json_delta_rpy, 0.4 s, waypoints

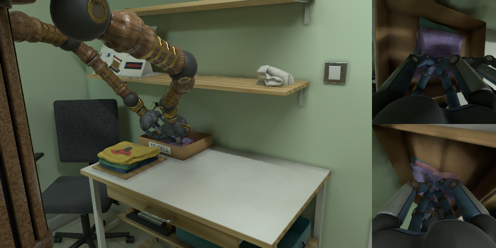R 878 156 65, 52 24 -82, -68 69 -23, 3, tips 0 -11 178, 13 2 178, -1 11 178, -10 -1 177. L 882 252 70, 50 -33 -80, 59 -54 60, 2, tips 0 11 177, 11 3 176, -3 -10 176, -12 0 176. Base. Camera -364 -878 617, 76 59 -28, 61 -79 -4

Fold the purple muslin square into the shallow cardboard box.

{"right": {"position": {"x": -0.7, "y": 0.7, "z": -0.8}, "rotation": {"roll": -0.1, "pitch": 0.3, "yaw": 0.0}, "grip": 0.00, "thumb": {"thumb_x": 0.0, "thumb_y": 22.0, "thumb_z": -15.0}, "index": {"index_x": -31.2, "index_y": -1.3, "index_z": -22.5}, "middle": {"middle_x": 0.9, "middle_y": -32.4, "middle_z": -23.8}, "ring": {"ring_x": 31.0, "ring_y": 1.1, "ring_z": -24.0}}, "left": {"position": {"x": -0.5, "y": 1.6, "z": 0.5}, "rotation": {"roll": 0.1, "pitch": 0.2, "yaw": 0.0}, "grip": 0.00, "thumb": {"thumb_x": 0.0, "thumb_y": -19.2, "thumb_z": -13.2}, "index": {"index_x": -27.0, "index_y": -3.1, "index_z": -20.0}, "middle": {"middle_x": 3.0, "middle_y": 27.8, "middle_z": -20.8}, "ring": {"ring_x": 27.0, "ring_y": 0.2, "ring_z": -19.2}}, "base": {"forward": 0.1, "left": 0.0, "turn_left": 0.0}}
